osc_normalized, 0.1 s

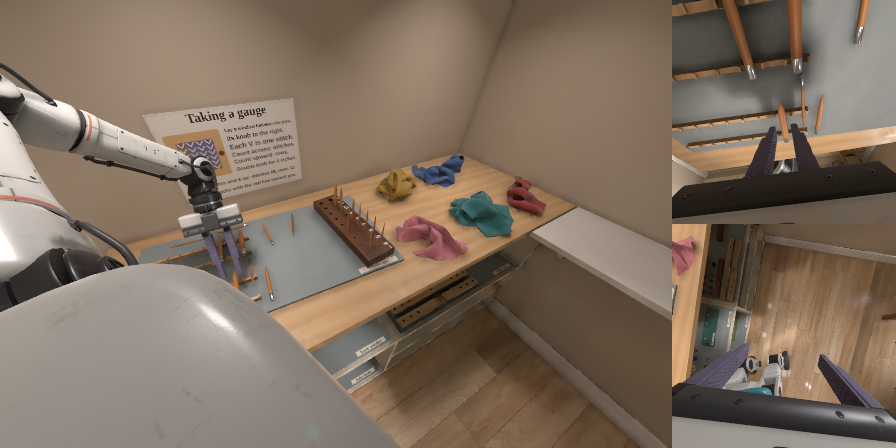R 274 -280 331, 15 3 -99, -29 -95 -8, 128. L 211 497 69, -20 -46 -87, 92 -39 0, 27. Base. Head 42 41. Camera 132 57 544, 56 51 -66, 67 -74 0

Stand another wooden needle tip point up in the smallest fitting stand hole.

[0.000, 0.000, 0.000, 0.000, 0.000, 0.000, -1.00, -0.013, -0.026, -0.052, 0.000, 0.000, -0.006, 0.58, 0.000, 0.000, 0.000, 0.000, 0.000]
